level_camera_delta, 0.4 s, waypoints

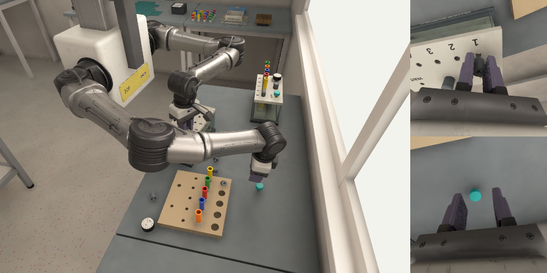R 171 650 543, -6 99 13, 19 -12 97, 42. L -66 582 693, 0 100 0, -73 0 -68, 18. Base. Camera 739, 0 67 74, 100 -1 0

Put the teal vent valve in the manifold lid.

R521533491486474491500 L500500500500500500483 B500501500
